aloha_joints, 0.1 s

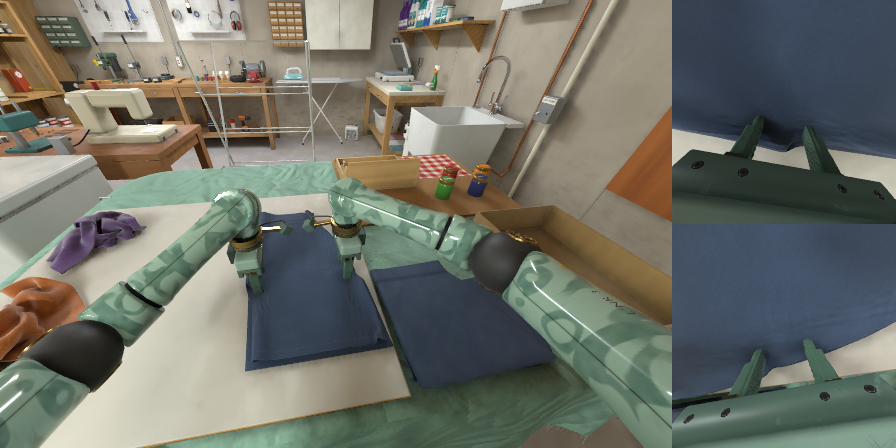R joints 85 15 -74 68 107 -114 -7, 603 -92 818, 0 0 -100, 100 7 0, 54. L joints 71 15 -50 75 102 -137 8, 589 125 819, 0 0 -100, -100 -6 0, 54. Torso joints 231. Base. Head -8 38. Camera 198 -12 1277, 78 -11 -62, -14 -99 0
[1.233, 0.258, -0.878, 1.314, 1.778, -2.385, 0.140, 0.49, 1.480, 0.261, -1.294, 1.180, 1.874, -1.986, -0.115, 0.49, 0.231, 0.000, 0.000, 0.000, -0.141, 0.663]

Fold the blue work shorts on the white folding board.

[1.229, 0.257, -0.877, 1.312, 1.773, -2.381, 0.135, 0.48, 1.475, 0.259, -1.294, 1.174, 1.866, -1.980, -0.121, 0.48, 0.230, 0.000, 0.000, 0.000, -0.141, 0.663]
